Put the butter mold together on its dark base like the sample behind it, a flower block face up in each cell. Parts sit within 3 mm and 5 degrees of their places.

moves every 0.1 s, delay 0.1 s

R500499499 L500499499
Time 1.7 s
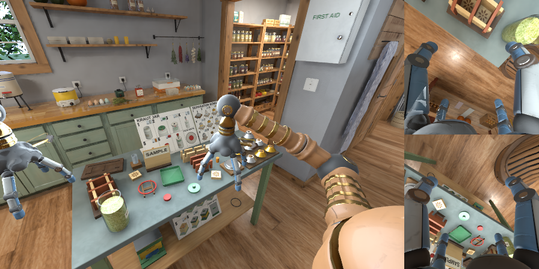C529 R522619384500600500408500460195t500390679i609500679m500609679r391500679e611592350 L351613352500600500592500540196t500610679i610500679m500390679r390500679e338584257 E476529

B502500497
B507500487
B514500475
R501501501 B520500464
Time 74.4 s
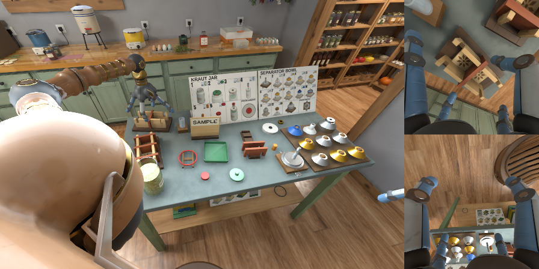C544 R650614282500600500421500561195t500390679i609500679m500609679r391500679e663587188 L422643446500600500495500400123t500571679i638500664m500429678r368500669e378564351 E537544

L507451497500507500500i505500496r486500489e505475502
L517459492500509500500i505500496e505480502
L528471488500510500500r491500492e507486505
L538485485500511500500i502500498e509493508
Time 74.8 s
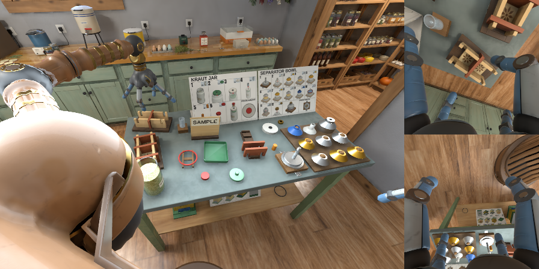C544 R650614283500600500421500561195t500390679i609500679m500609679r391500679e663587188 L427625444500600501482501402123t500571679i644500659m500429678r357500660e379553350 E537544

L545494483499513500500i502500498r497500497e512496511
L548498482499513500500r496500496e512499511
L549498481500512500500i503500497e513500512
L548499480500512500500e515499513
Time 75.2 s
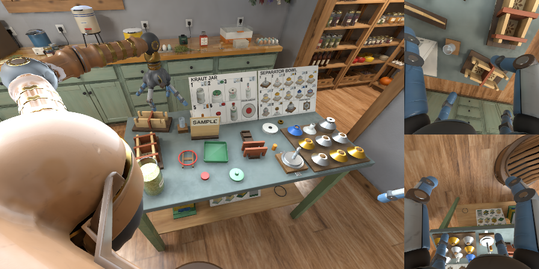C544 R650614283500600500421500561195t500390679i609500679m500609679r391500679e663587188 L447622437500600501464500407123t500571679i644500660m500429678r357500660e382551353 E537544

L548499480500512499500r497500497e517500515
L549499481499512499500e519501516
L549499481499512499500e523500518
L549499481500512500500r497500497e524501518
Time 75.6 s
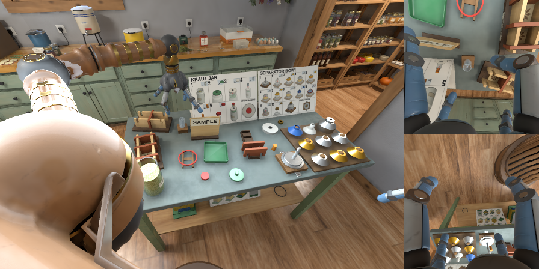C544 R650614283500600500421500561195t500390679i609500679m500609679r391500679e663587188 L469622429500600500447500415123t500571679i644500660m500429678r358500661e389550359 E537544

L549499481500512500500e525501518
L548499480500512499500r497500497e527501518
L548499481500512499500r497500497e529502518
L548499481499512499500e532503519
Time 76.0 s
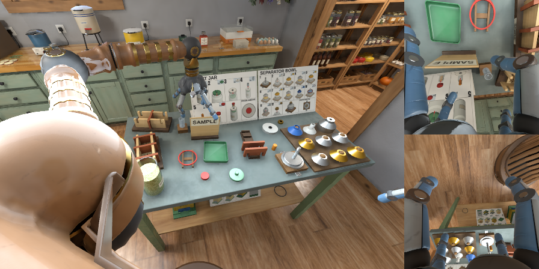C544 R650614282500600500421500561195t500390679i609500679m500609679r391500679e663587188 L490622421500600501432500427123t500571679i644500660m500429678r359500662e399549366 E537544

L548499481499512500500r497500497e533502518
L548499481500512500500r494500494e537502518
L549499481500512499500e536502516
L549499481500512499500e538502515
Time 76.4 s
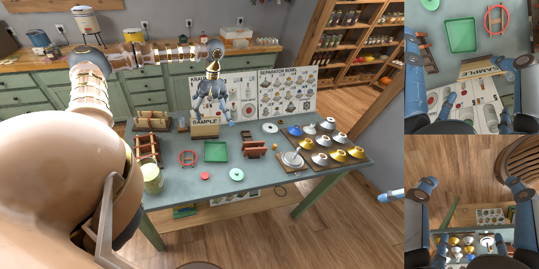C544 R650614282500600500421500561195t500390679i609500679m500609679r391500679e663587188 L512622412499600500419500441123t500571679i644500660m500429678r361500663e413549373 E537544

L548499480500512500500e540502514
L548499481500512500500e542503513
L548499481500512499500e542503511
L548499481500512499500e543503509
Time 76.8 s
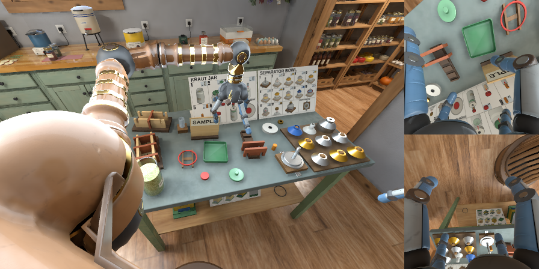C544 R650614282500600500421500561195t500390679i609500679m500609679r391500679e663587188 L534622404499600500410499457123t500571679i644500660m500429678r360500663e430549379 E537544

L547499481500512499500e546505508
L545500482500512499500e544506506
L541504484501512499500e542506504
L534515486501511500500e537512503
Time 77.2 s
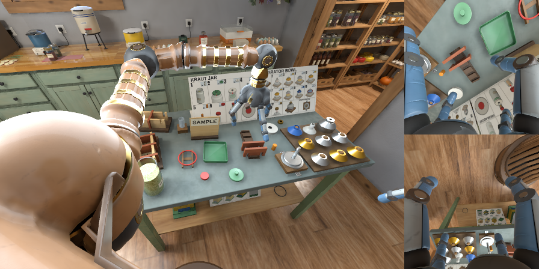C544 R650614282500600500421500561195t500390679i609500679m500609679r391500679e663587188 L555623396500600500403500475123t500571679i644500660m500429678r360500663e449551383 E537544

L526526489500510500500e528517502
L515535494500508499500e517522502
L505538498501506499500e508525502
L499534499500505499500e501519501
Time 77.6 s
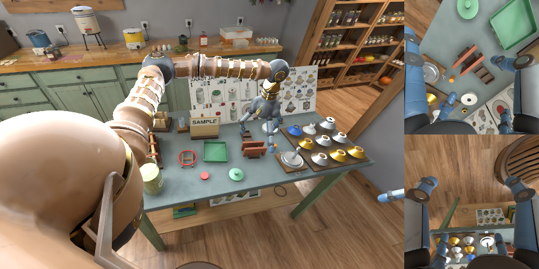C544 R650615282500600500421500561195t500390679i609500679m500609679r391500679e662587188 L565636393499600500401499489123t500571679i643500660m500429678r360500663e461557384 E537544

L498527499500504499500e501516501
L498516500e501512500
L498509500
L498505499
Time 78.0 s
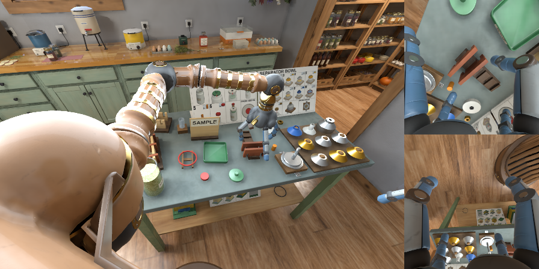C544 R650614282500600500421500561195t500390679i609500679m500609679r391500679e663586188 L565646392500600500400500494123t500571679i643500660m500429678r360500663e462563384 E537544

hold
L499499500500501500500
L499499500
hold
